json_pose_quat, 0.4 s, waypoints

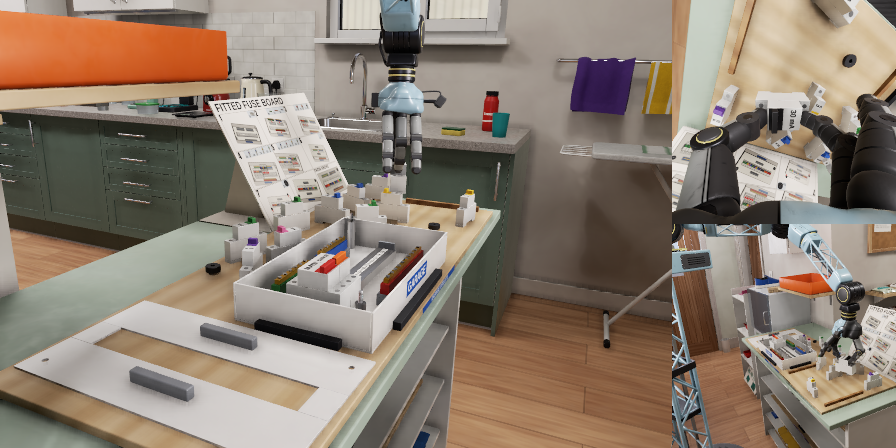R 359 -658 133, 2 9 -100, 8 99 9, 38, tips 0 -32 175, 30 102 173, 0 29 177, -30 102 173. Camera 584 564 352, -7 -96 -29, -100 7 2
{"arm": {"position": [0.359, -0.658, 0.133], "rotation": [0.006, 0.040, 0.998, 0.043], "gripper": 0.038, "thumb": [0.000, -0.032, 0.175], "index": [0.030, 0.102, 0.173], "middle": [0.000, 0.029, 0.177], "ring": [-0.030, 0.102, 0.173]}}

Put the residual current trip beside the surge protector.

{"arm": {"position": [0.377, -0.605, 0.200], "rotation": [0.005, 0.155, 0.987, 0.041], "gripper": 0.024, "thumb": [0.000, -0.009, 0.167], "index": [0.030, 0.095, 0.176], "middle": [0.000, -0.006, 0.163], "ring": [-0.030, 0.098, 0.175]}}
